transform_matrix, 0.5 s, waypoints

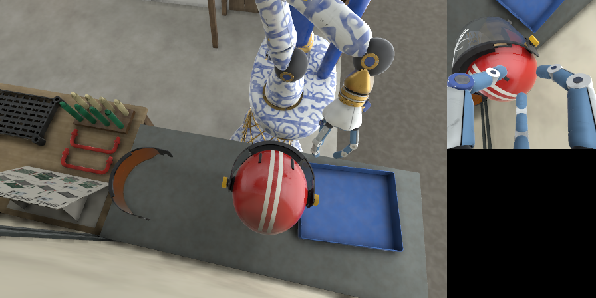R 371 112 367, 49 -8 -87, 86 24 46, 48, tips 0 -32 146, 28 16 147, -28 16 147. Base. Camera 664 -81 1012, -35 -11 -93, -20 98 -4
matrix: -0.176 0.856 0.487 0.371 0.967 0.242 -0.076 0.112 -0.182 0.457 -0.870 0.367; gripper: 0.048; thumb: 0.000 -0.032 0.146; index: 0.028 0.016 0.147; middle: -0.028 0.016 0.147
base: 0.000 0.000 0.000

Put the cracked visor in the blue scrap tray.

matrix: -0.014 0.878 0.479 0.352 1.000 0.018 -0.003 0.103 -0.011 0.479 -0.878 0.370
base: 0.000 0.001 0.000
